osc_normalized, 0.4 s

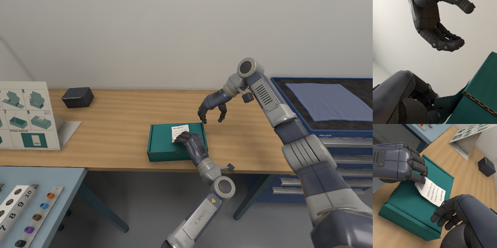R 588 -113 138, 0 -5 -100, 1 100 -5, 47, tips 15 16 124, 21 77 125, 4 77 125, -12 79 122, -27 80 109. L 515 9 96, 62 65 -44, -57 -1 -82, 0, tips 14 -42 124, 21 -54 125, 3 -52 125, -12 -50 122, -28 -52 109. Base. Camera 116 -2 581, 71 0 -70, -1 -100 0

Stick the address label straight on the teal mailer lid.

[0.021, 0.336, -0.098, 0.000, 0.000, 0.000, 0.02, 0.000, 0.000, 0.000, 0.000, 0.000, 0.000, 0.000, 0.000, 0.000, 0.000, 0.000, 0.000, 0.000, 0.000, 0.000, 0.000, 0.000, 0.000, 0.000, 0.000, 0.000, 1.00, 0.000, 0.000, 0.000, 0.000, 0.000, 0.000, 0.000, 0.000, 0.000, 0.000, 0.000, 0.000, 0.000, 0.000, 0.000, 0.000, 0.000, 0.000]
